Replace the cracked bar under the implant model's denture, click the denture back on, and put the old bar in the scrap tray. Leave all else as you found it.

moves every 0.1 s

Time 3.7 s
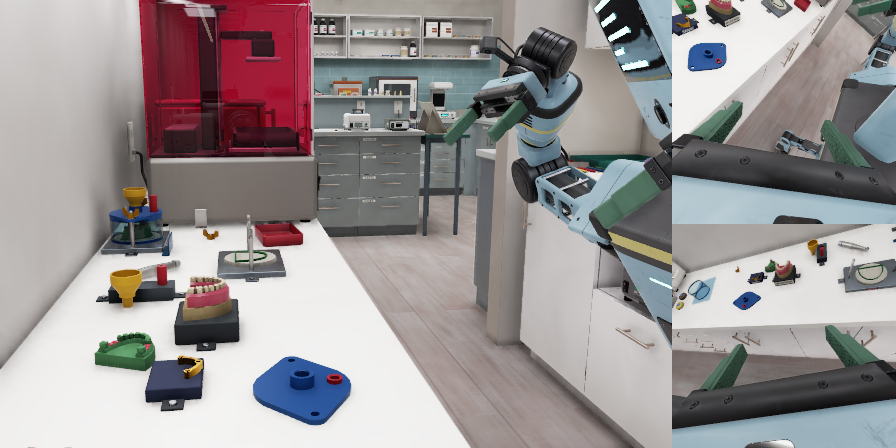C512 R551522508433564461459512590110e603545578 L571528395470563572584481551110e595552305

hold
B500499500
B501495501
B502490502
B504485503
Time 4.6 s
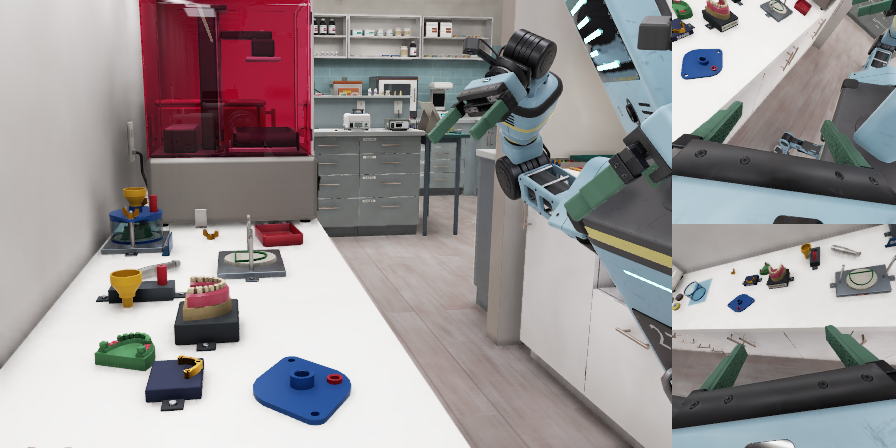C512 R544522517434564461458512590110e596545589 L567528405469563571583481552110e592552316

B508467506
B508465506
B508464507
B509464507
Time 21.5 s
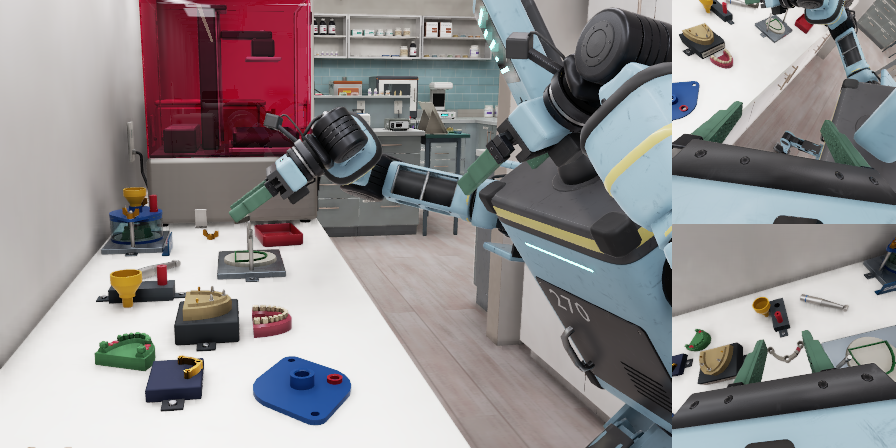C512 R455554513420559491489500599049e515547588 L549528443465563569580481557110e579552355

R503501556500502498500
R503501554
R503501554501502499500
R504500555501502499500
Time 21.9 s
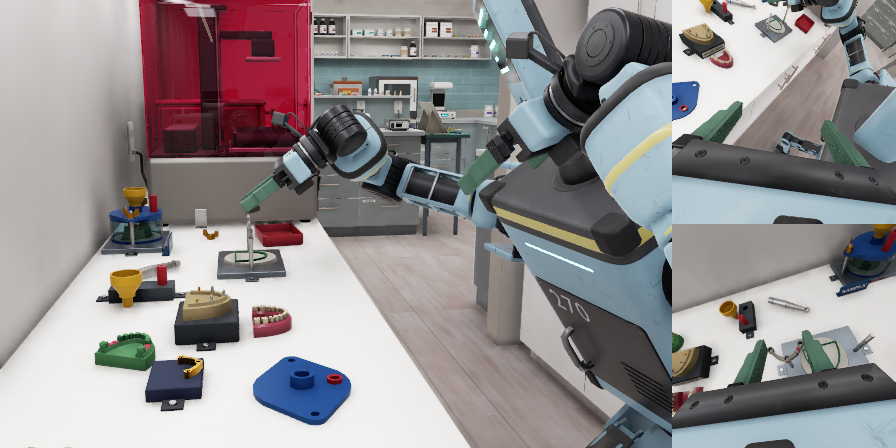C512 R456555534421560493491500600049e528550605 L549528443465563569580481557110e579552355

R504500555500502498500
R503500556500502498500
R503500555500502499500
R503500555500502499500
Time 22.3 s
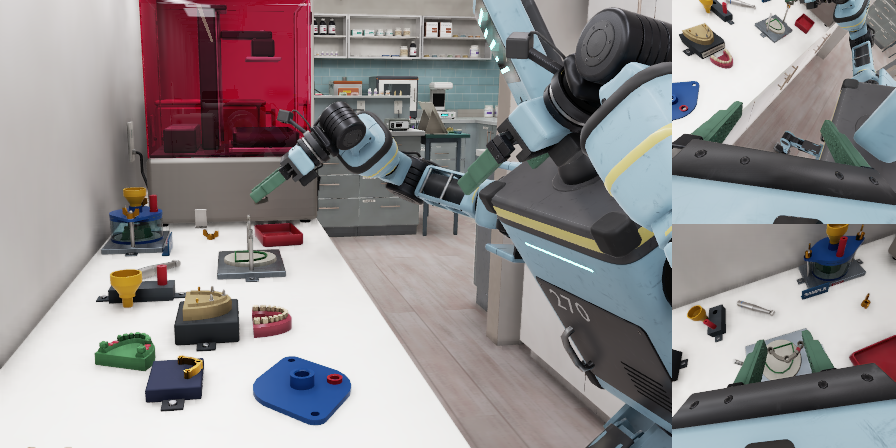C512 R458555561422562495494500600049e543553618 L549528443465563569580481557110e579552355

R504501555
R504501555500502499500
R503505555500502499500
R503511553
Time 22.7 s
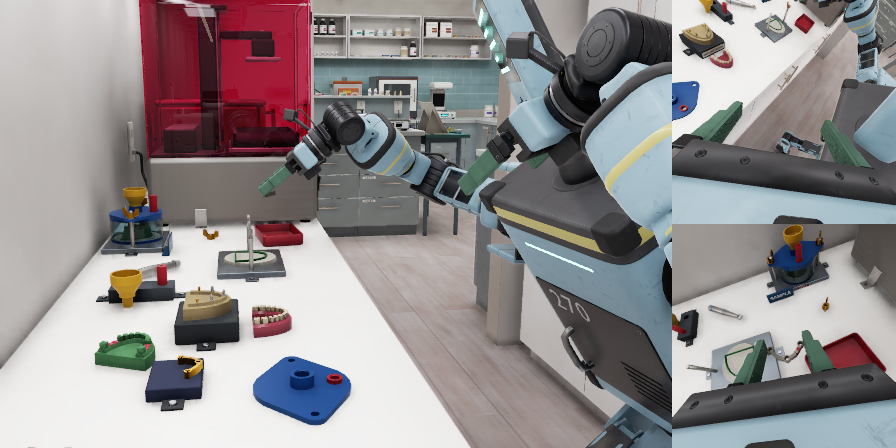C512 R459556585423564497497500600049e558555625 L549528443465563569580481557110e579552355

R503521547501501499500
R502530541e527505508
R501532531e522506506
R501527522
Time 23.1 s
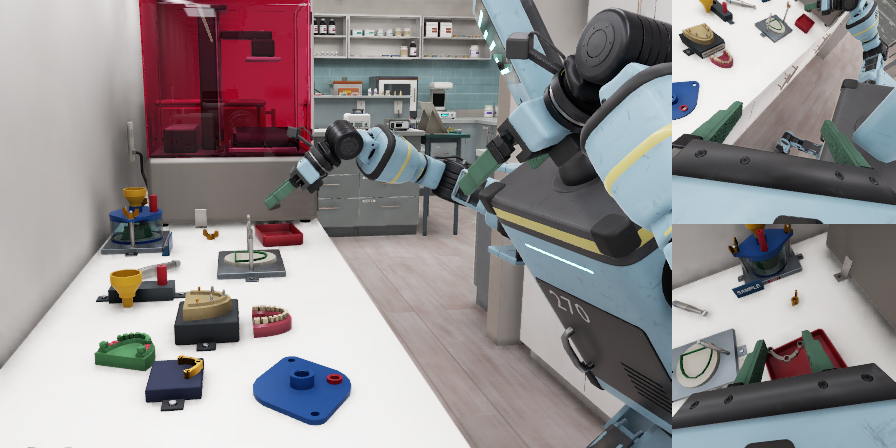C512 R460567603423564498497500600049e570557629 L549528443465563569580481557110e579552355

R501518513
R501512507
R500505503
hold
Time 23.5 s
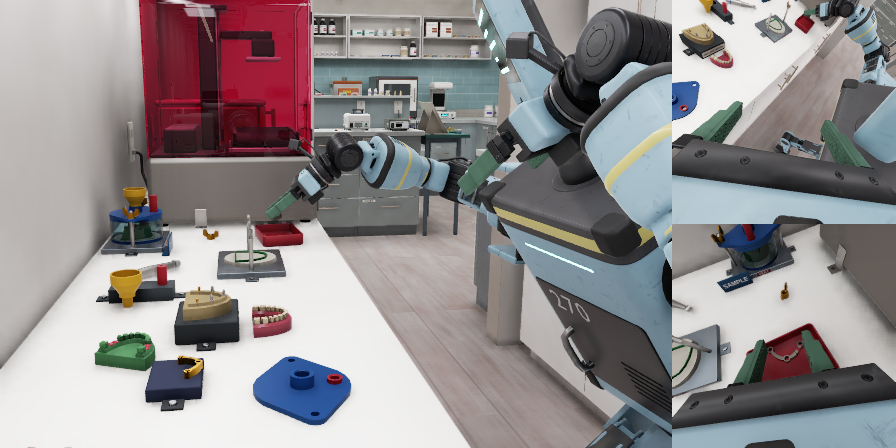C512 R460573607423564499498499600049e573557630 L549528443465563569580481557110e579552355

hold
hold
R501504500
R502509501
R503516502499501500500
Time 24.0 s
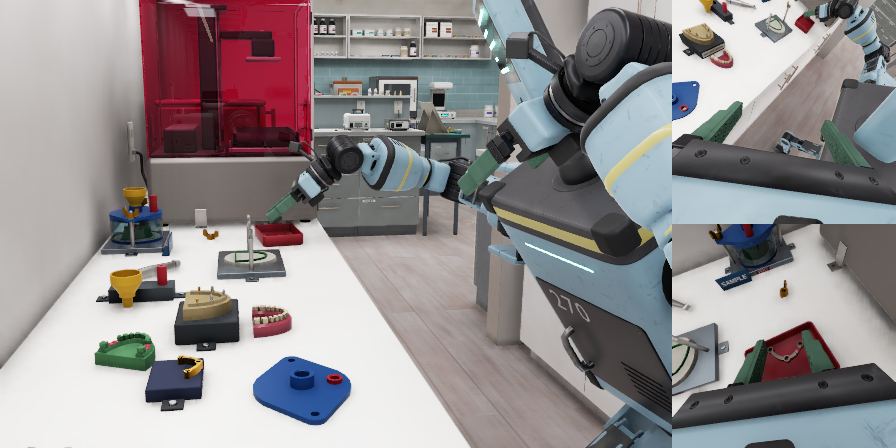C512 R461575607423564499498499600049e574557630 L549528443465563569580481557110e579552355

R503520502
R502518502
R500514500
R500510500
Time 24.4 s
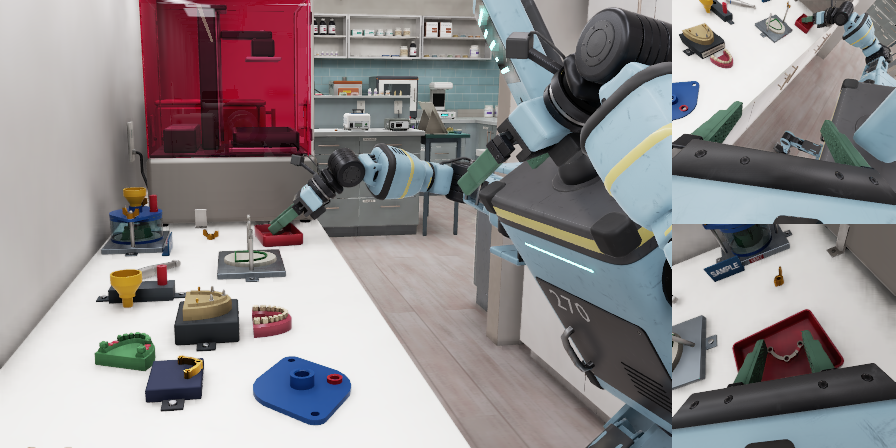C512 R461582608423564499498500600049e576557630 L549528443465563569580481557110e579552355

R500508500
R500504500
hold
hold
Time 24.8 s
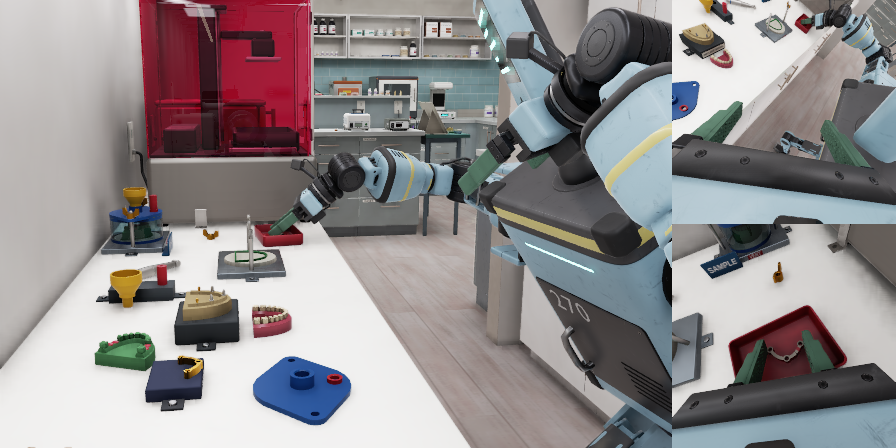C512 R462584608423564499498500600049e576557630 L549528443465563569580481557110e579552355

R500501500500500500512
hold
hold
hold
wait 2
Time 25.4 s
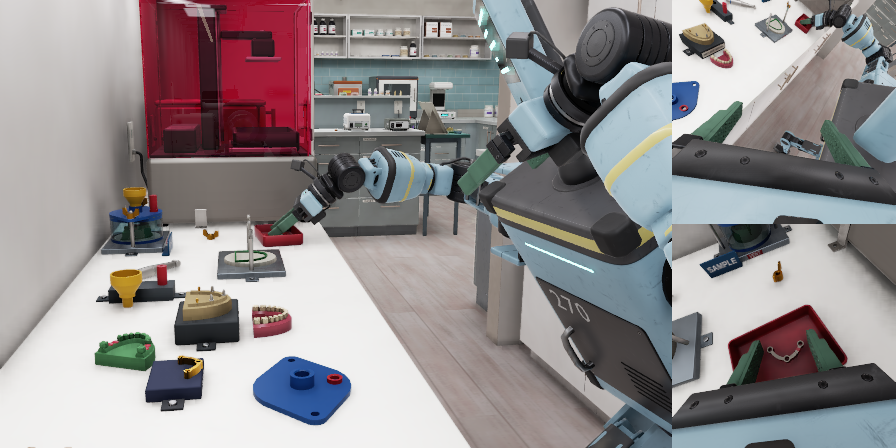C512 R462584608423564499498500600061e577557630 L549528443465563569580481557110e579552355

R500493500
R500485500
R500472497
R500462493e489502499
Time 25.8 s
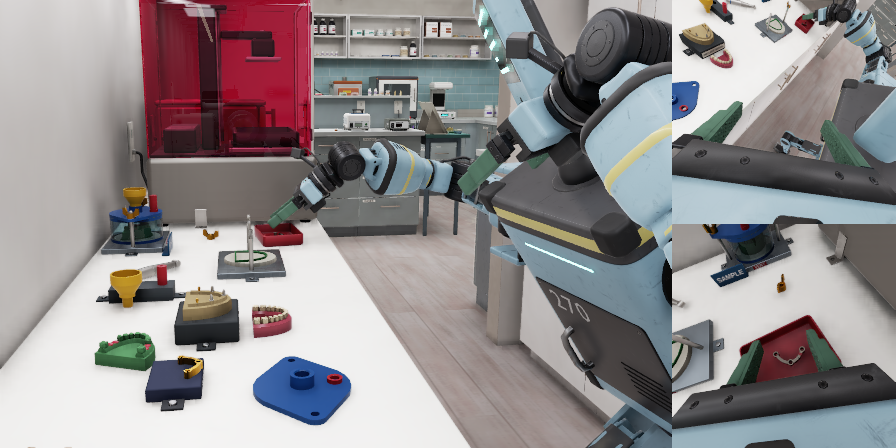C512 R462575607423564499499500600061e575556630 L549528443465563569580481557110e579552355

R500456484e481501497
R499455476e475498495
R498462465500499500500
R498472456500498500504
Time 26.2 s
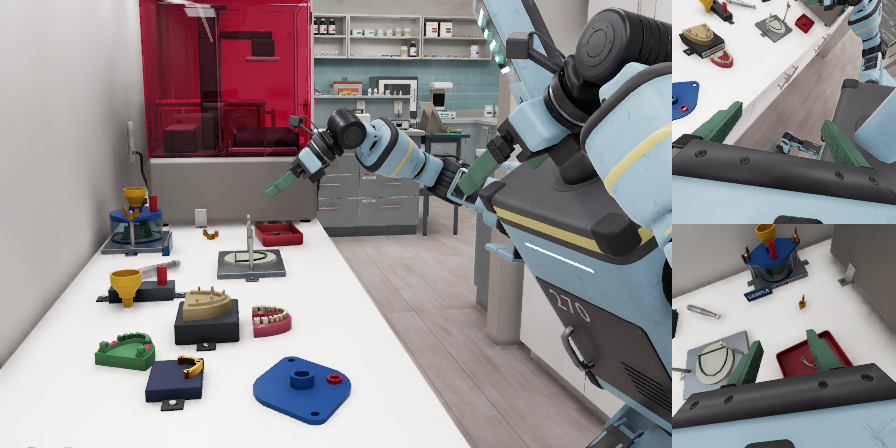C512 R461558595423564498497500600061e566556628 L549528443465563569580481557110e579552355

R498484450500497501500
R497493447500496501500
R497498446500496501500
R497500445500496501500
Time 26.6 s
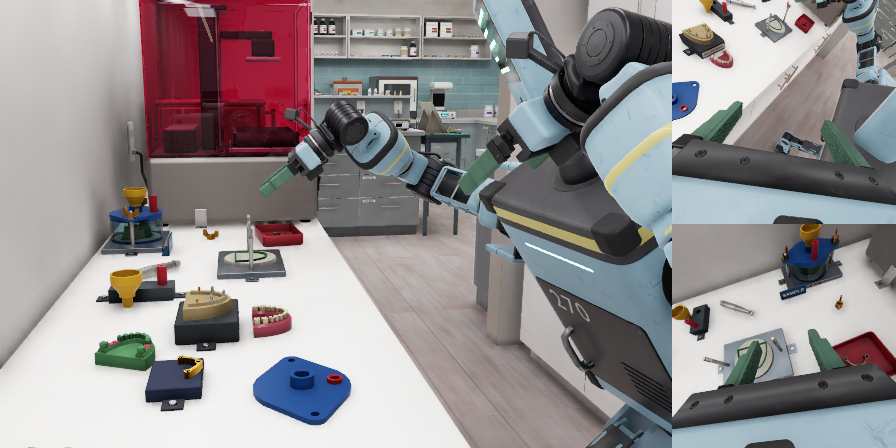C512 R460555571423563494492500600065e553554624 L549528443465563569580481557110e579552355

R497501446500496501500
R497500446500497501500e468494481
R498500446500497501500
R498499446500496501500
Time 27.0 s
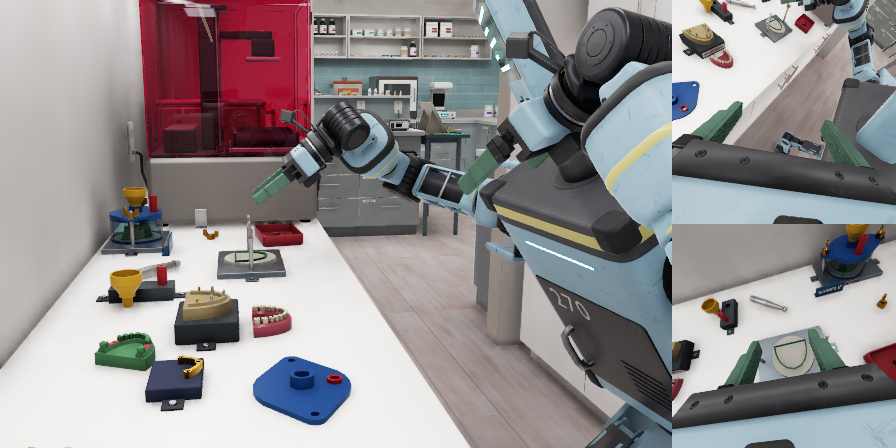C512 R459555548422562490487500599065e539552615 L549528443465563569580481557110e579552355

R497501445500496500500
R497500445499496501500e466494470
R497500446499496501500e470492468 Le500499500
R498499446500496501500
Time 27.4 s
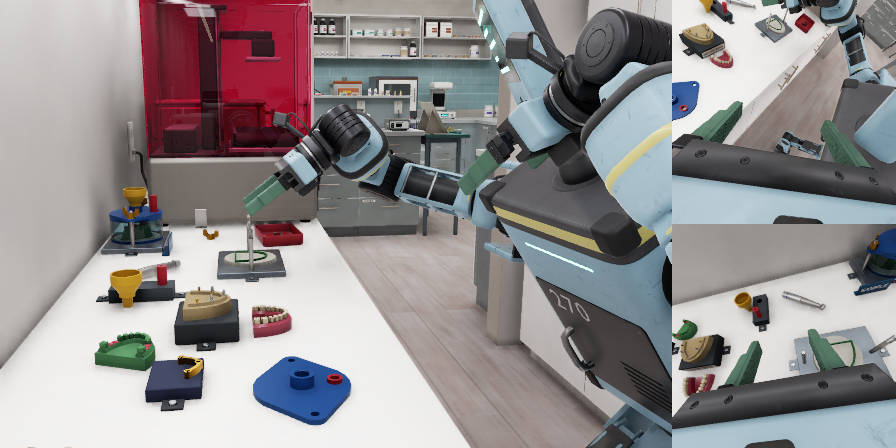C512 R458555524422561485481500598065e524550602 L549528443465563569580481557110e579552355

R498499446500496501500
R497499445499496501500
R497501446500496501500
R498500445500496501500
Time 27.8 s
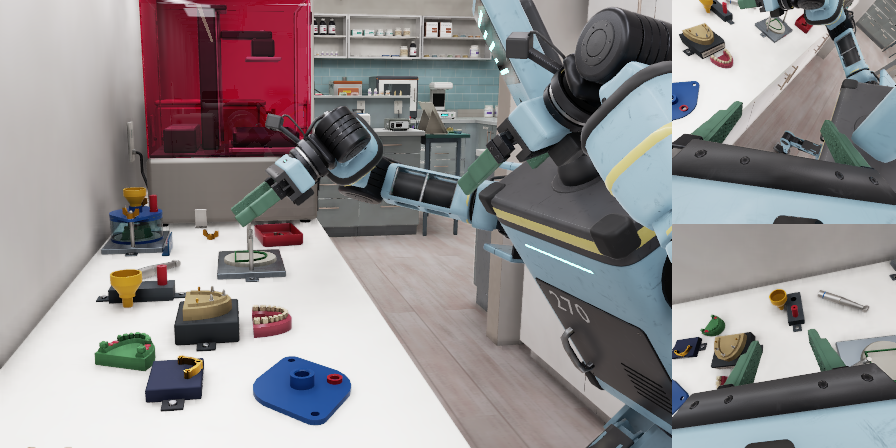C512 R457555500422560480475500597065e513548584 L549528443465563569580481557110e579552355

R498500446500496501500
R498500446499496501500e486493457
R498500446499496501500
R498499446500496501500
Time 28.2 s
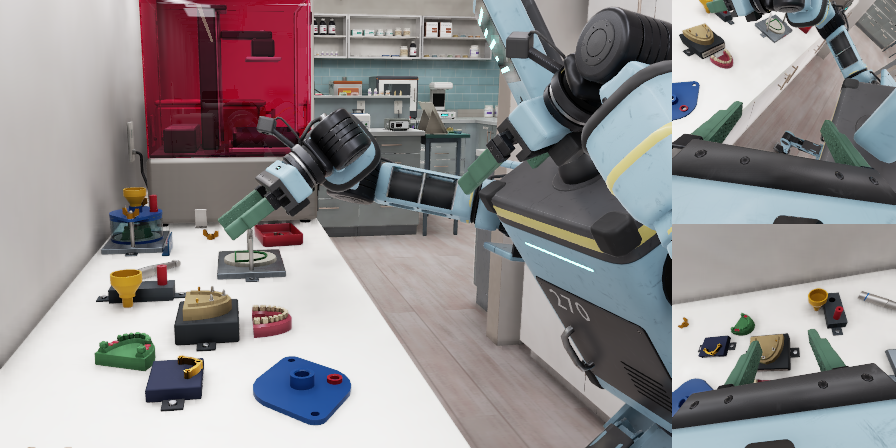C512 R456555476423559476470500595065e507545564 L549528443465563569580481557110e580551355

R498500445500496501500
R497499446499497502500
R498500446499496501500
R498501446500496501500
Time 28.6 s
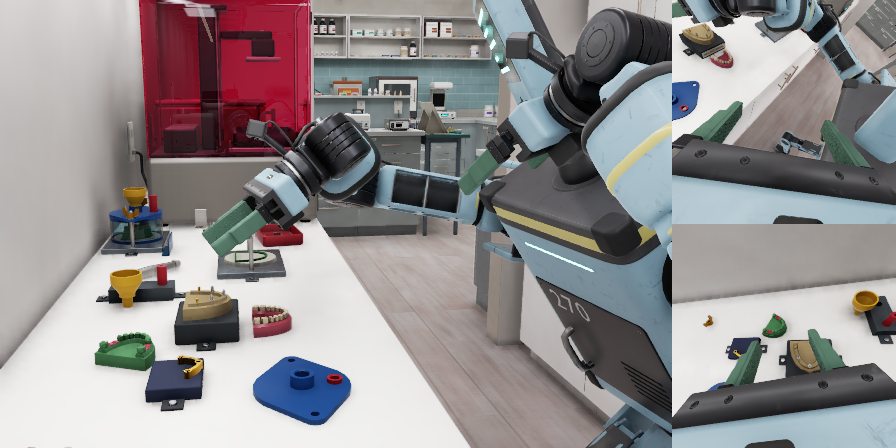C512 R456554452424558471465500594065e505544544 L549528443465563569580481557110e580552354

R498506446500497501500
R498512448500497501500
R498523454499497501500
R498531462
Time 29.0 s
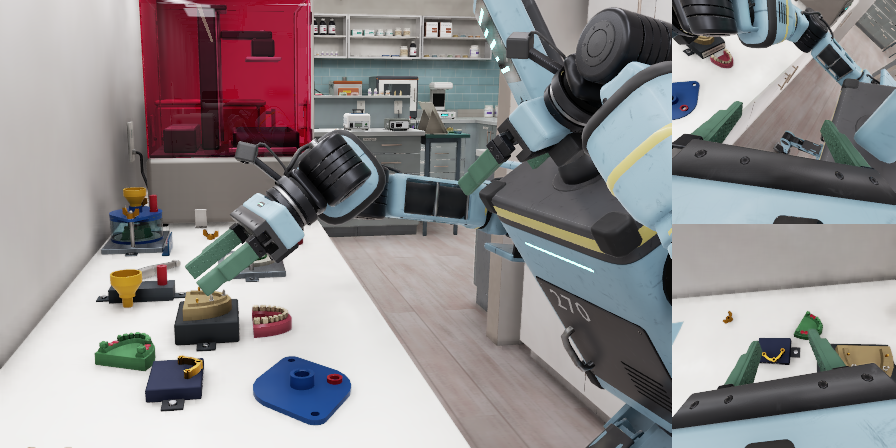C512 R455562431424557468461500592065e508546524 L549528443465563569580481557110e580551354

R498531471
R498526480
R499517488
R500509494
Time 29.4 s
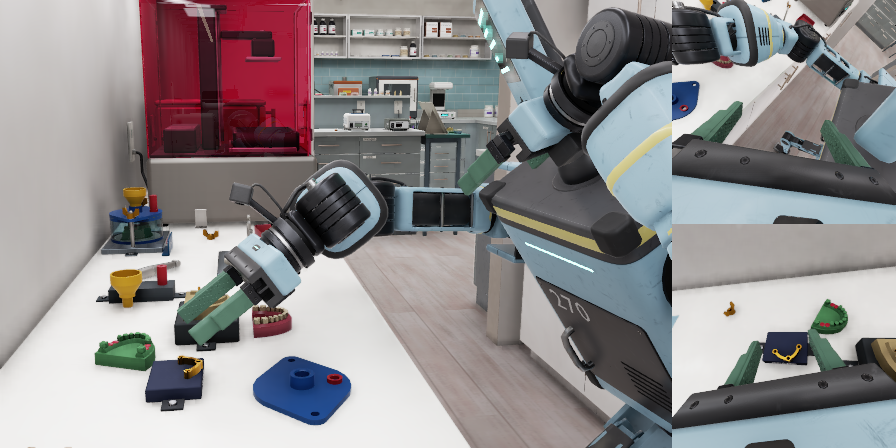C512 R455571423424557468461500592065e511551515 L549528443465563569580481557110e580552354

R500504498
hold
R500501500
hold
